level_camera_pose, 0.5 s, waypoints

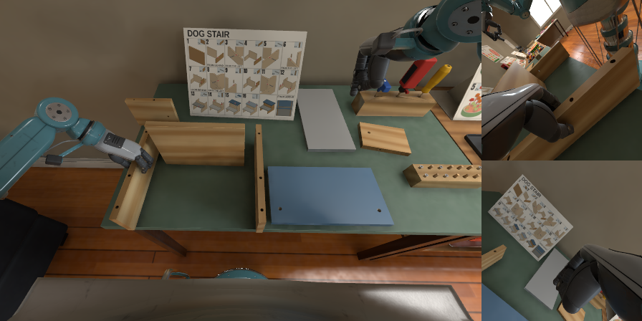R 246 264 358, 0 100 0, 2 0 100, 0, tips 21 44 80, 18 46 124, 6 44 75. L -302 497 305, 0 100 1, -100 0 2, 12, tips 16 -31 125, 22 -59 125, 5 -59 125. Base. Camera 1366, 0 83 56, 100 0 0
R562566339500600500502500600000t500500500i500500500m500500500 L425624326500600501400500502012t500500500i500500500m500500500 B500500500

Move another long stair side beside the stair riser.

Ri499502500 L425625326500600500400500502016t500502500i500498500m500498500
